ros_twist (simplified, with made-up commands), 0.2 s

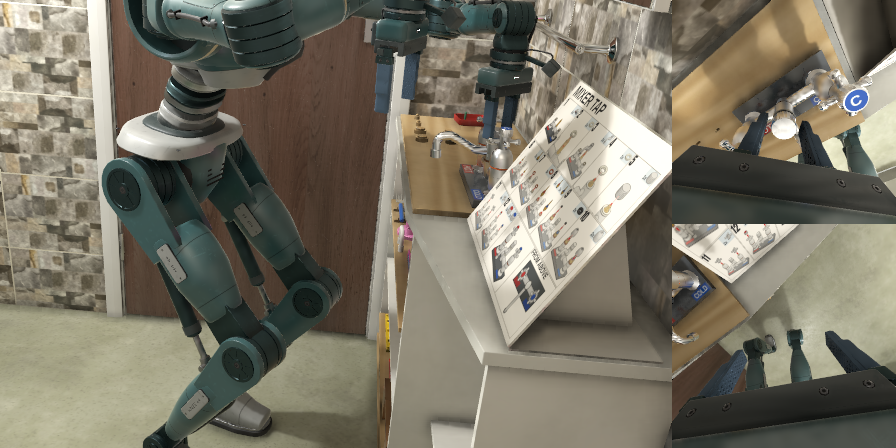R 397 -125 968, 0 0 -100, 0 -100 0, 110. L 511 161 873, 1 0 -100, -43 -90 -1, 44. Base. Camera 751 -1168 1204, -36 85 -38, 91 41 7

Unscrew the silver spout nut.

right_twist: {linear: {x: 0.000, y: 0.000, z: 0.000}, angular: {x: 0.00, y: 0.00, z: 0.00}}
right_gripper: {position: 0.110}
left_twist: {linear: {x: 0.004, y: 0.001, z: 0.001}, angular: {x: 0.01, y: 0.04, z: -2.12}}
left_gripper: {position: 0.044}
cmd_vel: {linear: {x: 0.000, y: 0.000}, angular: {z: 0.00}}
